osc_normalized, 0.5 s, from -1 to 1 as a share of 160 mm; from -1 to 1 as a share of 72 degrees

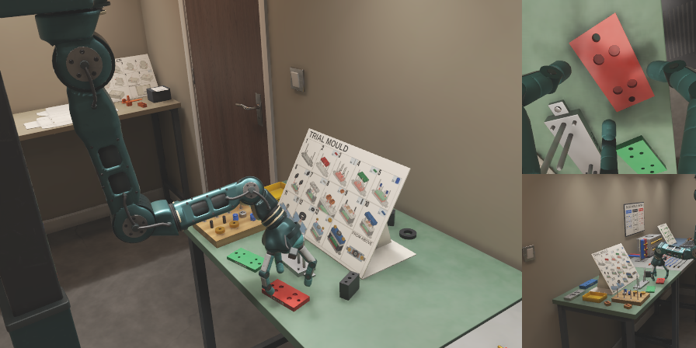R 413 -139 39, 0 -6 -100, -64 77 -4, 88, tips 0 -52 152, 45 26 152, -45 26 152. Base. Camera -147 -954 746, 49 78 -39, 83 -55 -7

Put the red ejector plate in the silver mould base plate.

[0.000, 0.000, -0.125, 0.000, 0.001, -0.007, -0.19, 0.000, 0.000, 0.000, 0.000, 0.000, 0.000, 0.000, 0.000, 0.000, 0.000, 0.000, 0.000]
